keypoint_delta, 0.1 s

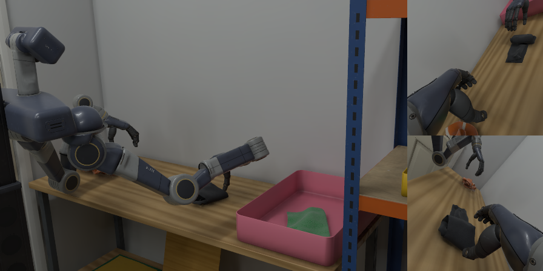R 13 638 1645, -25 93 28, -63 -38 68, 79, tips 15 0 124, 21 94 125, 4 94 126, -12 94 121, -27 95 107. L -340 559 1850, 13 99 4, -94 14 -32, 70, tips 15 -4 124, 21 -89 125, 4 -89 125, -13 -90 122, -28 -91 108. Base. Camera 1522, -1 28 96, 100 5 0

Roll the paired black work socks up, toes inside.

R500509501496498503503502496t500505500i500495500m500496500r500495500l500496502 L500500500t500500500i500500500m500499500l500500500
